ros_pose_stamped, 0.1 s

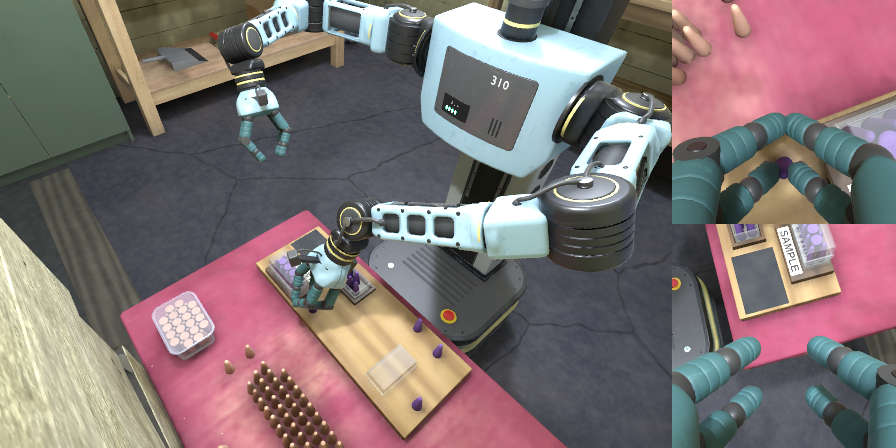R 443 -268 203, 13 48 -87, 97 -26 0, 28, tips 19 -22 131, 19 22 131, -19 22 131, -19 -23 131. L 556 6 66, 47 -17 -87, -36 -93 0, 0, tips 19 7 130, 19 -5 131, -19 -10 131, -19 10 131. Base. Camera 760 349 710, -43 -52 -73, -78 63 0
right_pose: {position: {x: 0.4430, y: -0.2680, z: 0.2035}, orientation: {x: -0.765, y: -0.589, z: -0.205, w: 0.158}}
right_gripper: {position: 0.0281}
right_thumb: {thumb_x: 0.0186, thumb_y: -0.0220, thumb_z: 0.1313}
right_index: {index_x: 0.0186, index_y: 0.0223, index_z: 0.1313}
right_middle: {middle_x: -0.0186, middle_y: 0.0223, middle_z: 0.1313}
right_ring: {ring_x: -0.0186, ring_y: -0.0226, ring_z: 0.1313}
left_pose: {position: {x: 0.5561, y: 0.0062, z: 0.0659}, orientation: {x: 0.950, y: -0.175, z: 0.254, w: 0.045}}
left_gripper: {position: 0.0000}
left_thumb: {thumb_x: 0.0186, thumb_y: 0.0067, thumb_z: 0.1304}
left_index: {index_x: 0.0186, index_y: -0.0054, index_z: 0.1306}
left_middle: {middle_x: -0.0186, middle_y: -0.0098, middle_z: 0.1310}
left_ring: {ring_x: -0.0186, ring_y: 0.0097, ring_z: 0.1309}
base: {forward: 0.0000, left: 0.0000, turn_left: 0.000}

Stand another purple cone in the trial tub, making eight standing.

right_pose: {position: {x: 0.4428, y: -0.2679, z: 0.2036}, orientation: {x: -0.765, y: -0.589, z: -0.205, w: 0.158}}
right_thumb: {thumb_x: 0.0186, thumb_y: -0.0222, thumb_z: 0.1313}
right_index: {index_x: 0.0186, index_y: 0.0222, index_z: 0.1314}
right_middle: {middle_x: -0.0186, middle_y: 0.0222, middle_z: 0.1314}
right_ring: {ring_x: -0.0186, ring_y: -0.0225, ring_z: 0.1314}
left_pose: {position: {x: 0.5555, y: 0.0059, z: 0.0708}, orientation: {x: 0.950, y: -0.175, z: 0.254, w: 0.045}}
left_thumb: {thumb_x: 0.0186, thumb_y: 0.0058, thumb_z: 0.1295}
left_index: {index_x: 0.0186, index_y: -0.0026, index_z: 0.1287}
left_middle: {middle_x: -0.0186, middle_y: -0.0049, middle_z: 0.1291}
left_ring: {ring_x: -0.0186, ring_y: 0.0049, ring_z: 0.1290}
base: {forward: 0.0000, left: -0.0001, turn_left: 0.000}
